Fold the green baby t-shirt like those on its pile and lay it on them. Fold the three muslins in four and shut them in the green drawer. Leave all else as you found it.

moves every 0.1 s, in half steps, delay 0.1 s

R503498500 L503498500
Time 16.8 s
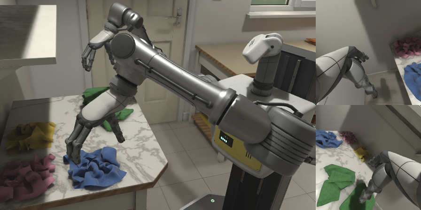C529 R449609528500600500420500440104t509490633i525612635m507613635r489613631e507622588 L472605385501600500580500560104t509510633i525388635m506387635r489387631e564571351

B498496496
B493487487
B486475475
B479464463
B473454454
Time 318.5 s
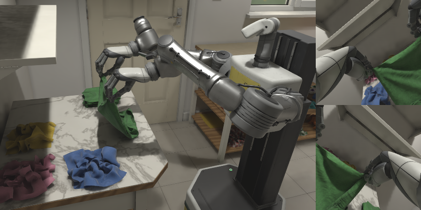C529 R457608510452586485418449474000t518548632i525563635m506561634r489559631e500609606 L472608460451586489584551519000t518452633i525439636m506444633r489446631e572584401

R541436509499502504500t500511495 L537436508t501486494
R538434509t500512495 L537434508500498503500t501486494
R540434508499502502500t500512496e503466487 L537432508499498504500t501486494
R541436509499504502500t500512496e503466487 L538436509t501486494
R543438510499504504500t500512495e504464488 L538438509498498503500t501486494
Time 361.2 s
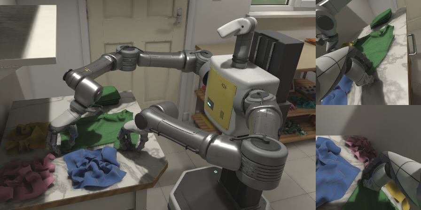C529 R426660450493600494419491442021t516533633i525569635m507572635r489569631e474607551 L489660457493600505584509447027t515471634i525427635m506428635r489428632e570604375

R502502501t500509497r500498500 L500502503t500499500i500501500m500501500r500499500
R502500504t499502500i500498500m500498500r500498500 L500504503r500498500
R502502504t498498501i500500501m500499501r500498500 L500504503t499504501m500499501
R500504503t498496502i500501501m500500501r500498500 Lt499504501
R502506501t498495502r500498500 L502506501t499505501m500499500
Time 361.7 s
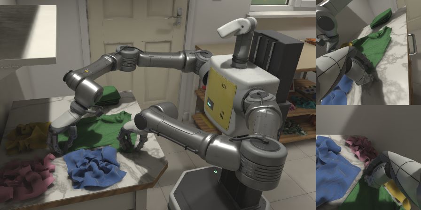C529 R426661450493600494419491442003t518546630i524563633m507568634r489566631e474607552 L489661457493600505584509447022t516467634i525428635m506429635r489428632e570604375

R502506501t498493503i500501501r500498500 Lt499506501
Rt498492503i501502501
Rt498491503m500501501 L502504501t499507501
Rt498493503i501500500m500500501r500499500 Lt499503501m500502500r500503500
Rt499497501i499497499m500498500 Lt500500501i500504500m500504500r500504500
R500504503t499499501i499496499 Lt500499501
Rt499499501m500498499r500499500 Li500504500
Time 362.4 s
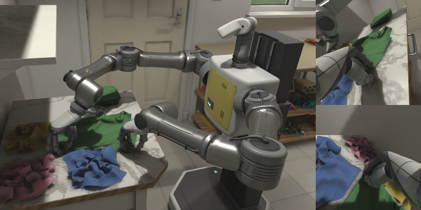C529 R426661450493600494419491442003t518546631i524564634m507567635r489563631e474608551 L489661457493600505584509447020t516466634i525430635m506431635r489431632e570604376

Rt499498501 Lt500497500i500501500m500502500r500504500
Rt499497501m500499500r500499500 Lt501492498i499503499m500503499r500505500
R502506501t499499501m500499500 Lt500499500i500501500m500502500r500502500
Rt499505499i500495499m500497500 Lt500498500i500503500m500503500r500502500
Rt500509497i499492498m500496499
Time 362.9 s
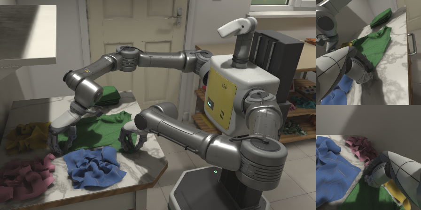C529 R426661450493600494419491442002t518546631i524562634m507566634r489562631e474608551 L489661457493600505584509447012t517462633i525434635m506435635r489435632e570604375

Rt500510496i499492497r500499500 Lt500502500i500501500m500499500
R500504503t500509497i499492497m500497499r500498500 Lt500497499i500501499m500501499r500504500
Rt500508497 Lt501491498i499504499m500503499
Rt500507498i499493498 Lt501485495i499508497m500505498
Rt500506498r500499500 L500504503t501485495i499508498m500505499
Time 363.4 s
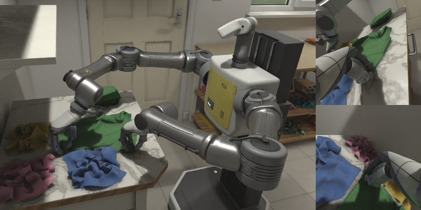C529 R426661450493600494419491442000t518547631i525562635m507563634r489560631e474608551 L489661457493600505584509447004t517457633i524438634m506437634r489439632e570605375

Rt500505499 Lt500491496
Rt499504499i499494498m500499500 Lt499495498i500503499r500501500
Rt499503499 L502502501t499497499
R500506503t499502499i499495498r500499500 L502504501t499499501i500502500m500501500
Rt499501500i499495499 Lt499501501i500500501r500501500
Rt499500500i500496499 Lt499502501
Rt499502500i500495499 Lt499500500i500501500m500501500r500502500
Rt500508497i499491497m500497499 Lt500493497i499504498m500503499
Rt500511496i498490496 Lt501488495i499507497m500504499
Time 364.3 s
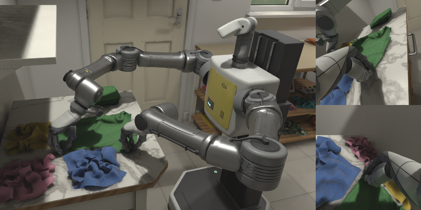C529 R426661450493600494419491442000t518547632i525562635m507562634r489558631e474608551 L489661457492600505584509447000t518452632i524441634m507441634r489443632e570605375

R500504503t500512496m500496499 Lt500489495
Rt500512495i498490496 Lt500490496
Rt500512495i498489496r500499500 L500504503t500490496
Rt501512495 Lt500490496
R500506503t500512495 Lt500490496
Rt501512495 L502504501t500490496
Rt501512495 Lt500490496
Rt501512495 Lt500490496m500503499
Rt501512495 Lt500490496
Rt501512495 Lt500490496r500501500
Rt501512495 Lt500490496
Rt501512495 Lt500490496
Rt501512495 Lt500490496
R500504503t501512495 L500502503497500498500t500490496
R500502503500502497500t501512495 L500496503494500498500t500490496
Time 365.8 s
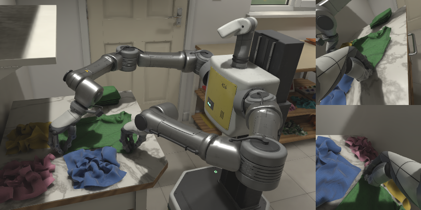C529 R426661450493600494419491442000t518548632i525562635m507561634r489557631e474608552 L489661457492600505584509447000t519451631i525441634m507442634r489444632e570605375

R499498504495502494500t501512495 L498488506491498498500t500490496
R498492506492504491500t501512495 L496478509488498496500t500490496
R496486509490504487500t501512495m499496498 L495470514482496494500t500490496i498508498
R496482509488504486500t501512495 L492466517478496493500t500490496
R496484512488506486500t501512495 L491468521479496494500t500490496i498509497m499502500
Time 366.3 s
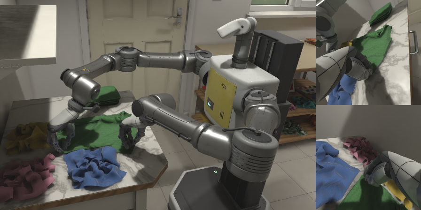C529 R425659450501599489417494444000t518548632i525562635m506561634r489557631e474609553 L488657458496600494586500448000t519449631i524440635m507444633r489444632e565601378

R497488510489506489500t501512495m500497499 L491476521484496495500t498507503i501500500m500498502r500503500
R500494507493502492500t501512495 L496486512t499504503i501504500m500502502r500501500
Rt501512495 L499494504496500499500
Rt501512495i498488496 Li500504500
Rt501512495 Lt500495498i499503499m500502499
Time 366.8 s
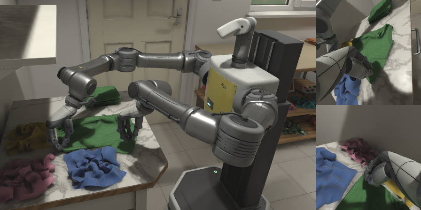C529 R425657451507598483416497447000t518548632i525562635m506560634r489557631e473610556 L486653460500599484587493450000t518454635i525442636m506445636r489445632e557595384

Rt501512495 Lt500496499
Rt501513495r500499500 Lt500496499
Rt501513495 Lt500496499i499503499
Rt501513495 L502498501
Rt501513495m500497499 L500498500502500501500
Rt501513495 L498498499504498501500t500499499i500501499m500499499r500498500
Rt501513495 L498498496506498502500t500501500i500501500m500498500
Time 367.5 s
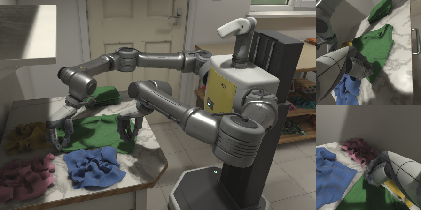C529 R425657451507598483416497447000t518548632i525562636m506560634r489556631e473610556 L486653460499599485587493450000t518454634i525442636m507445635r489445632e557595384

Rt501513494i498487495 L498496496506498502500t499506500i500497500m500494500r500494500
Rt501513494r500499500 L496496495509498502500t499504500i500499500m500497500r500497500
Rt501513494 L496498495509498502500t499506500i500496500m500495500r500495500
Rt501513495 L496498495508498503500t500502500i500499500m500499500r500498500
Rt501513495 L496498495508498503500t499505500i500496500m500496500r500495500
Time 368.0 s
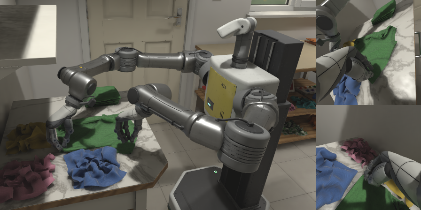C529 R425657451507598483416497447000t518547632i525562636m506560634r489556631e473610556 L485653459498600492588498452004t517459634i525439635m507439635r489439632e560597381

Rt501513495 L496498495509498502500t500502500i500498500m500498500r500498500
Rt501513494 L496500495509498502500t499505500i500495500m500495500r500495500
Rt501513494 L496500495509498502500t500501500i500498500m500498500r500499500
Rt501513494 L496498495508498503500t499504500i500495500m500496500r500496500
Rt501513495 L495498496508498503500t499506500i500493500m500494500r500494500
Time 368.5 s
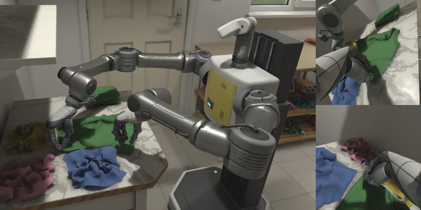C529 R425657451507598483416497447000t518547632i525562636m506560634r489556631e473610556 L484653457496600499588503453013t516464634i525435635m507435635r489434632e563599379

Rt501513495 L497506498t498510500i500490500m500490500r500490500
Rt501513495 L497514498t498510500i500491500m500490500r500490500
Rt501513494 L496520499i500494500
Rt501513494 L496522499
Rt501513494 L497518500
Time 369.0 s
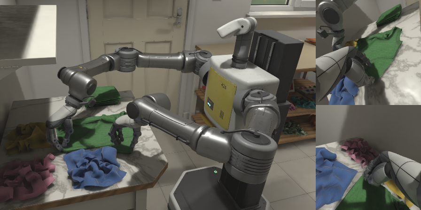C529 R425657451507598483416497447000t518547632i525562636m506560634r489556631e473610556 L482656456495600502589505454036t514475634i525423635m507423635r489422632e564602378

Rt501513495 L500510500
Rt501514495
Rt501514495
Rt501513494 L500498503
Rt501513494m500496498
Rt501513494
Rt501514494 L502500501
Rt501514495
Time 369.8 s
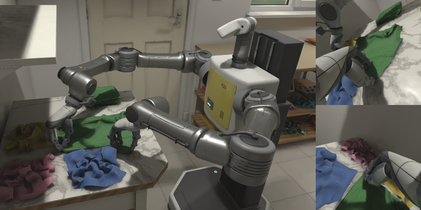C529 R425657451507598483416497447000t518547632i525562636m506560634r489556631e473610556 L482658456495600502589505454037t514476634i525423635m507422635r489422632e564603378

Rt501514495 L500502503
Rt501514494
Rt501513494
Rt501513494 L503500502
Rt501514494
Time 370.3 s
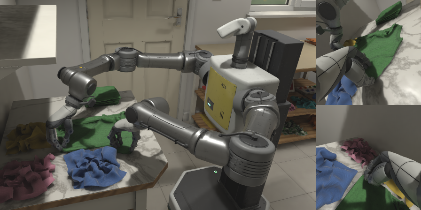C529 R425658451507598483416497447000t518548632i525562636m506560634r489556631e473610556 L482659456495600502589505454037t514476634i525423635m507422635r489422632e564604378

Rt501514494 L502502501t501497500i500502500m500501500r500503500
Rt501514494 Li500501500m500499500r500505500
Rt501514494 L500500503t501492499i500503500m500501500r500505500
Rt501514494 L500500503t500499500i500501500r500501500
Rt501514494 L500502503t500499500m499500500r500500499
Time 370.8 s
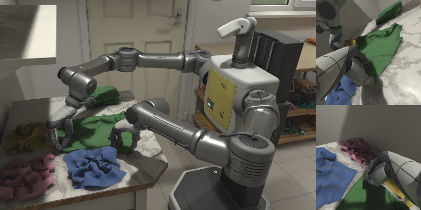C529 R425658451507598483416497447000t518548632i525562636m506560634r489556631e473610556 L482660456495600502589505454031t515471634i525425635m507423635r489427632e564604378

Rt501514494 L500504503t500494499i500504499m500502500r500502500
Rt501514494 L502504504t500499500i500502500m500501500
Rt501514494 Lt500498500i500504500m500504500
Rt501514494 L502502501m500504501r500501500
Rt501514494 L502502501m500504500
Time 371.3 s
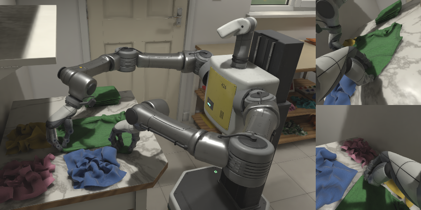C529 R425657451507598483416497447000t518548632i525562636m506560634r489556631e473610556 L482660456495600502589505454026t515468634i525428635m506425635r489429632e563604378

Rt501514494 L502504501t500498500i500501500m500500499r500502500
Rt501514494 Lt501491498i499505499m500502499r500504500
Rt501514494 Lt501486496i499508498m500503499r500504500
Rt501514494 L500502503t501489497
Rt501514494 Lt500492497i500505498m500503499r500502500
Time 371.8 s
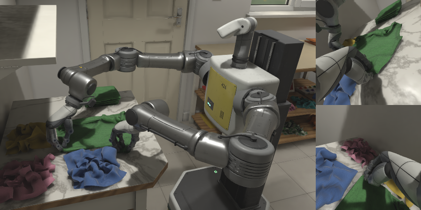C529 R425658451507598483416497447000t518548632i525562636m506560634r489556631e473610556 L482661456495600502589505454009t517458631i524435634m506430634r489433631e563605378

Rt501514494 L502500504t500492498i500505499m500503500r500502500
Rt501514494 Lt500493498i499505499m500503500
Rt501514494 L502502501t499494498i499505499r500502500
Rt501514494 Lt499494498m500503499r500502500
Rt501514494 L502502501t499497499i500504499m500502500r500502500
Rt501514494 Lt499499500i500503499m500501500r500502500
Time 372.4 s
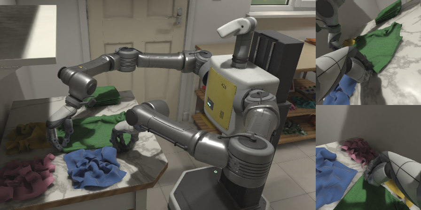C529 R425657451507598483416497447000t518548632i525562636m506560634r489556631e473610556 L482661456495600502589506454001t518453631i524438634m506435634r489437631e563605378

Rt501514494 Lt499501501i500502500m500499501
Rt501514494 Lt499499500i500503500m500500501
Rt501514494 L502504501t500492497i499507498m500502499r500501500
Rt501514494 L502504501t500490496i499508498m500503499
Rt501514494 Lt500490496m500503499r500502500
Rt501514494 Lt500490497
Rt501514494 Lt500490496i499508497
Rt501514494 L502502501t500489496m500502500r500501500
Rt501514494 Lt500489496i499509497
Rt501514494 Lt500489496
Rt501514494 L503504502t500489496m500502499r500501500
Rt501514494 Lt500489496m500503499
Rt501514494 Lt500488495i498510497
Rt501514494 Lt500488495
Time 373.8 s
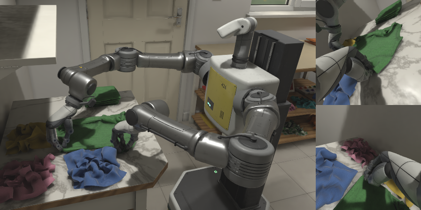C529 R425657451507598483416497447000t518548632i525562636m506560634r489556631e473610556 L482661456495600502589506454000t518453632i524439635m506438634r489441631e563605378

Rt501514494 Lt501488495r500501500
Rt501514494 L502504501t501488495m500503499
Rt501514494 Lt501487495i499510496
Rt501514494 L502500501497498498500t501487495
Rt501514494 L502494504494498498500t501487495
R502496504497500500500t501514494 L498484509490500497500t501487495r500501500
Rt501514494 L497474513485500493500t501487495i498511496
R501494506496500502500t501514494 L497468518480500493500t501487495
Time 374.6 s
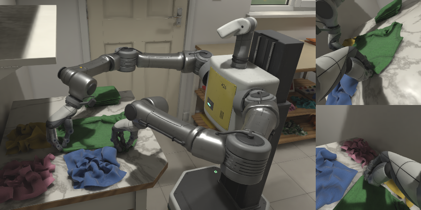C529 R425657451507598482416496446000t518548632i525562636m506560634r489556631e473610557 L481658457498600496589500454000t518453632i525439635m507439634r489442632e560602380

R500494507t501514494 L495470519478500493500t501487495
R498494509495502496500t501514494 L493472522479500494500t501487495m500503499
R500494510495502494500t501514494 L492476527484500495500t501487495
R496494515493504492500t501514494 L490480530486500495500t501487495
R495492519493504490500t501514494 L488482531485500496500t501487495r500501500
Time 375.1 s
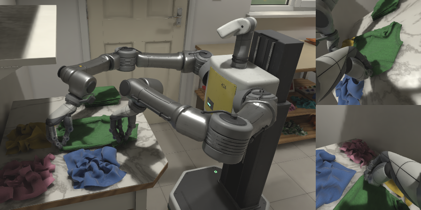C529 R425656453509597478415496448000t518548632i525562636m506560634r489556631e472611559 L480653461503598481589489455000t518453632i524439635m507439634r489443631e551596387

R493490522493504490500t501514494 L488484536485500496500t501487495i498512496m499504499
R493490522493504490500t501514494 L488486539485500496500t501487494
R493494522493504490500t501514494 L488490539486500495500t501486494
R494498521493504490500t501514494 L488494536488500496500t501486494i499512495
R495498519490504493500t501514494 L488498536487500497500t501486494
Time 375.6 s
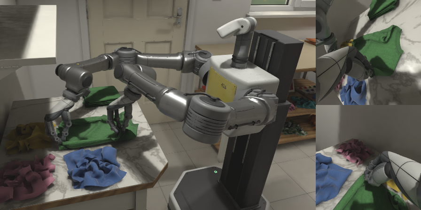C529 R423655458517594472413501451000t518548632i525562636m506560634r489556631e472613564 L476649469507595469588480457000t518453633i524439636m506440634r489444631e540590398

R497498518488504493500t501514494 L489500534487500497500t501486494
R498500516485502493500t501514494 L489500537487500497500t501486494
R495500516485502493500t501514494 L488502536488500496500t501486494
R498502516485502493500t501514494 L488504536486500495500t501486494
R498500516486504495500t501514494 L489506534488502496500t501486494
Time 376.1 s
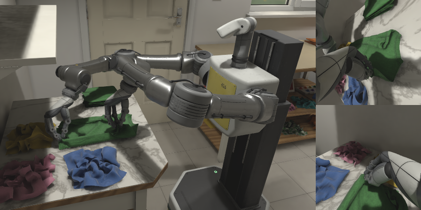C529 R421655461522589461412501453000t518548632i525562636m506560634r489556631e471618571 L473650478511591459587472460000t518453632i526440635m506440634r489444631e530587410

R498502516486504495500t501514494 L492506534488502499500t501486494
R496500515486502495500t501514494 L491508531491500498500t501486494i497512496
R497506513489502494500t501514494 L491510531491500498500t501486494
R497504513489502494500t501514494 L491512531493500500500t501486495
R499506512489502494500t501514494 L494514528493500500500t501485494r500501500
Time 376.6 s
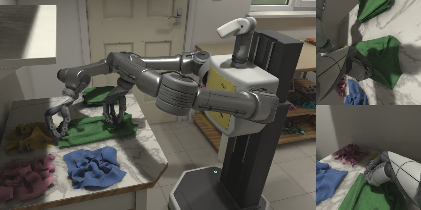C529 R420656465526582449410501456000t518548632i525562636m506560634r489556631e471624578 L470653487513586450586466463000t518453633i525440636m506440634r489444631e521586425

R500504510491502496500t501514494 L496512522494500498500t501485494m500503499
R501504506494502498500t501514494 L496508515t501485493
R502500504496502499500t501514494 L498506509t501485493m500504498
Rt501514494 L500502503500500500500t501485493i498513495
R503498500t501514494 Lt501485494
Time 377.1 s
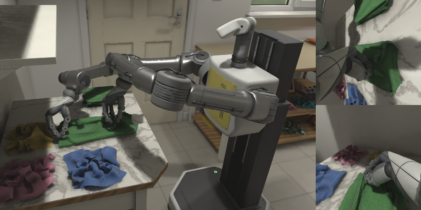C529 R420657467527579445410500457000t518548632i525562636m506560634r489555631e471627581 L468655490514584447586464464000t518453633i525440636m506441634r489445631e519587430

Rt501514494 Lt501485494
Rt501514494 Lt501485494
Rt501514494 Lt501485494
Rt501514494 Lt501485494
R504498498t501514494 L504498498t501485494
R504498495t501514494 L505498496t501485494
Rt501514494 Lt501485494
Rt501514494 Lt501485494
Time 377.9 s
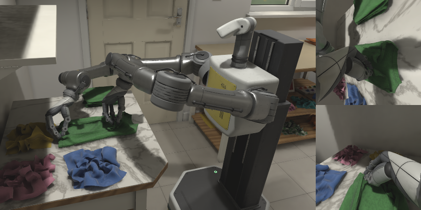C529 R420657466527579445410500457000t518548632i525562636m506560634r489555631e471627581 L469655490514584447586463464000t518453633i525440636m506441634r489445631e519587430

Rt501514494 Lt501485494
Rt501514494 Lt501485494
Rt501514494 Lt501485494
R503498502t501514494 L502498501t501485494
R501498506t501514494 L500498503498500499500t501485494
R499500512498500499500t501514494 L498500509497500500500t501485494
R496500515t501514494 L497500513497500500500t501485494
R497500518498500499500t501514494 L498500516496500499500t501485494
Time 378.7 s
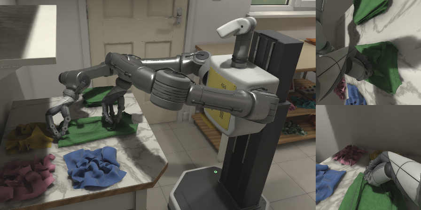C529 R419657468527578444410501457000t518548632i525562636m506560634r489555631e471628582 L468655491514583446586463465000t518453633i525440636m506441634r489445631e518587431

R497498518497500500500t501514494 L499500514496500499500t501485494
R496500515t501514494 L499502514496502499500t501485494
R499500512498498499500t501513495 L499502512496502499500t501485494i497512495m500503499
R500500507500500500500t500509497i499490497m500498500r500501500 L498500509499500502500t501490496i498509496m500502499r500499500
R501500506504500501500t499499500i500496498m500501500r500505500 L500500507503500502500t499500499i499503498m501500500r500496500
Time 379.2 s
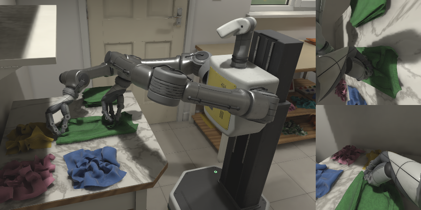C529 R418657472528577443410500456000t518548632i525562636m506560634r489555631e472630585 L467656495515581443585460465000t518453633i525440636m506441634r489445631e516587437

R503498502508500503500t498491502i500501500m500503501r500508500 L501498506506500502500t498508501i500498500m501497501r500492500
R502498501509500504500i499500500m500502501 L500498503506500502500i500499500m500498501r500494500
R502498501508500503500t498488502i500505500m500505501r500509500 L500498503506500502500t498511502i500495500m500494501r500494500
R502498501509500502500t499496501i500502500m500502501r500505501 L500500503506500502500t499504501i500498500m500498500r500498500
R503498502512500504500t499496500i500504500m500504500r500508500 L501500506508500503500t499505500i500495500m500495500r500495500
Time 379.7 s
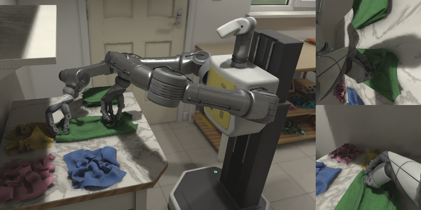C529 R418657473526581448410501457010t516537635i525563635m506564635r489564631e472627585 L467656497513584447586464464010t516463634i525437635m506436635r489436631e516588436

R504496505516500505500t500500499i500501500m500501500r499504501 L500498507514500505500t500501500i500499500m500499500r500498500
R504496511521500506500t500497500i500504500m500504500r499507500 L499498512520500507500t499503500i500496500m500496500r500496500
R505496514524500508500t500499500i500501500m500501500r499502500 L497498513524500508500t500501500i500499500m500499500r500499500
R506496515526500509500t499496500i500504500m500504500r500504500 L497498518527500508500t500503500i500496500m500497500r500497500
R505496516526500509500r500502500 L497498520527500508500m500498500
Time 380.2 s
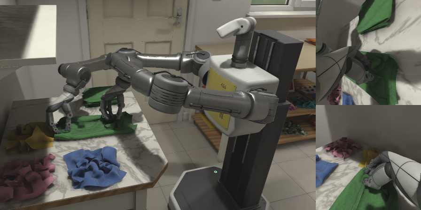C529 R418658476521591464410503457017t516534634i525567636m506567636r488572631e471618583 L465656501508592462588476458018t516466634i525433635m506432635r489432631e517591430

R503494515524500508500r501500500 L496498522524500508500
R503494515523500510500r500498500 L496496525522500507500
R505494514521500511500r500497500 L498496526522500507500
R503490515519500512500t500498500i500501500m500501500r500499500 L500496523522500507500t500501500i500499500m500499500r500498500
R503488520517500511500i500502500m500502500r500501500 L505492514518498506500t500502500i500498500m500498500
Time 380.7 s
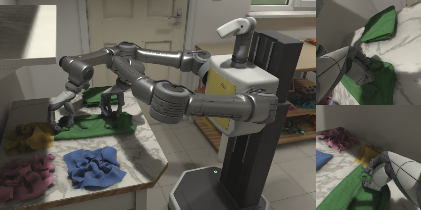C529 R418657481512598482409503458022t515531634i525570635m506570636r488571631e471610581 L464656508502598482589490455022t515468634i525430635m507430635r489430631e518596425

R502484524514498508500 L509488504516496505500i500499500
R503476530514496508500t500497500i500503500m500503500r500504500 L514480498514494505500t499504500i500497500m500496500r500497500
R503468535511496509500t500499500i500501500m500501500r500502500 L518472493514494505500t500501500i500499500m500499500r500499500
R505460539511496509500t499496500i500504500m500504500r500504500 L521462486512494504500t499504500i500496500m500496500r500496500
R504456544510494507500t500499500i500501500m500501500r500501500 L523458483512494504500t500501500i500499500m500499500r500499500
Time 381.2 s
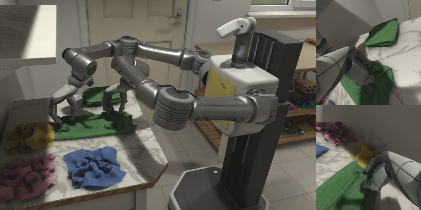C529 R418652489505600492410501456028t515528634i525573635m506573636r488574631e472605584 L466652508498600494591499458028t515471634i525428635m507427635r489427631e521596420

R506454542510494507500t499496500i500504500m500504500r500504500 L526456479510494503500t499504500i500496500m500496500r500496500
R505458539509496504500t500499500i500501500m500501500r500501500 L524458478509496504500t500501500i500499500m500499500r500499500
R503466530508498503500t499496500i500504500m500504500r500503500 L519468482506496502500t499504500i500496500m500496500r500496500
R504478518 L514480488504498501500
R501490508502500501500 L506490495
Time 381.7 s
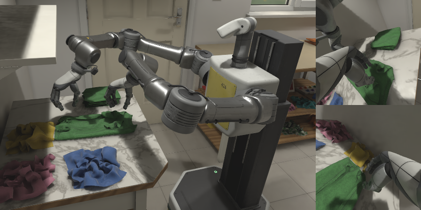C529 R418642499500600500412500453037t514524634i525577636m506577636r488578631e474598591 L471642504495600501592505462036t514475634i525423635m507423635r489422632e527593412

hold
L501498498
hold
R506496499500498500500 L504498498
R513496503500496500500 L509496492
R524498511499492502500t500499500i500501500m500501500r500501500 L515494481t500501500i500499500r500499500e515492484
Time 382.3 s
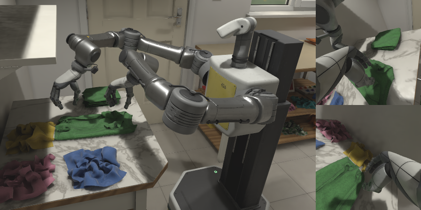C529 R418642499500600500412500453040t514523634i525579636m506579636r488579631e474597592 L472642503495600502592505462039t514477634i525422635m507421635r489421632e528592411

R544498518498484503500 L528492463500498503500e528494466
R562498527496476505500 L539490449e540500450
R576500533496470505500t500499500i500501500m500501500r500502500 L546490437502498501500t500501500i500499500m500499500e552502442
R582502535496466505500t500499500 L547492435502496501500r500499500
R580504534496464505500t500498500i500501500m500502500r500502500 L543494440t500501500i500499500m500498500
